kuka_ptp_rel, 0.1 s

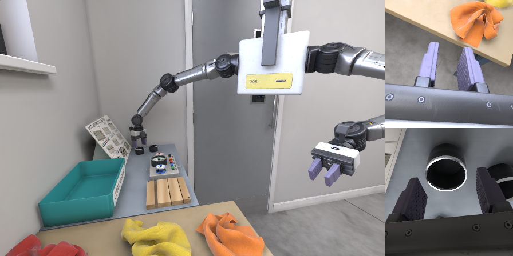R joints 28 80 -89 51 131 -40 -136, 216 -781 917, 0 0 -100, -100 4 0, 69. L joints 58 59 -101 118 -16 -35 89, 481 205 1054, 75 -43 -50, -50 -87 0, 29. Torso joints 554. Base. Camera 1034 122 1292, -84 -49 -22, -50 87 -1

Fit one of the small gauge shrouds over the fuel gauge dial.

R: PTP_REL {A1 -0.10, A2 -0.54, A3 0.13, A4 -0.77, A5 0.17, A6 -0.15, A7 -0.27}
